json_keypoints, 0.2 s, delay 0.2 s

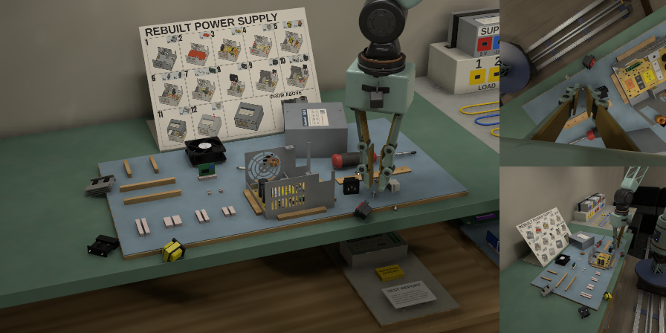R 640 396 55, 0 0 -100, 90 43 0, 16. Base. Camera -236 1515 816, 66 -59 -46, -68 -74 -3
{"arm": {"points": [639.4, 396.1, 175.2, 623.4, 388.4, 55.2, 655.8, 403.9, 55.3]}, "base": [0.0, 0.0, 0.000]}

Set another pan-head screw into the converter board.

{"arm": {"points": [648.2, 384.1, 177.2, 631.9, 376.6, 57.2, 664.3, 392.1, 57.2]}, "base": [0.0, 0.2, 0.000]}
